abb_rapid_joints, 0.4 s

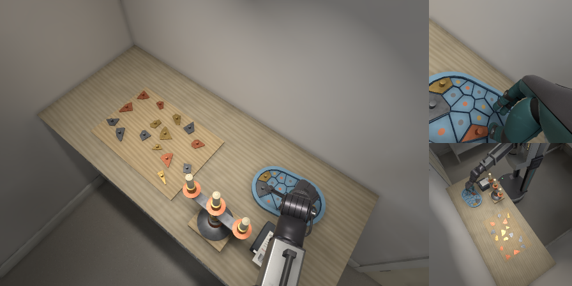R joints -25 88 93 -14 -53 25, 677 274 112, 1 1 -100, 99 10 1, 21, tips 15 30 122, 24 65 123, 6 65 123, -8 31 78, -18 32 70. Torso joints 695. Base. Camera 287 259 971, 32 37 -87, 75 -66 1
MoveAbsJ [-25.3,87.6,92.5,-14.4,-52.5,24.9], vmax, fine, tool0;
g_MoveTo 20.6;
Set_thumb [14.6,29.5,121.5];
Set_index [23.9,65.2,123.3];
Set_middle [6.5,65.1,122.8];
Set_ring [-8.5,31.3,78.2];
Set_little [-18.2,31.9,69.9];
Set_torso [695.2];
Set_base [0.0,0.0,0.0];

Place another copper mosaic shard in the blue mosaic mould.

MoveAbsJ [-27.6,96.6,116.4,-17.9,-63.4,30.8], vmax, fine, tool0;
g_MoveTo 19.8;
Set_thumb [14.6,30.5,121.6];
Set_index [23.9,65.4,123.3];
Set_middle [6.6,65.8,122.9];
Set_ring [-8.5,31.3,77.3];
Set_little [-18.1,32.0,70.3];
Set_base [0.0,-0.1,0.0];
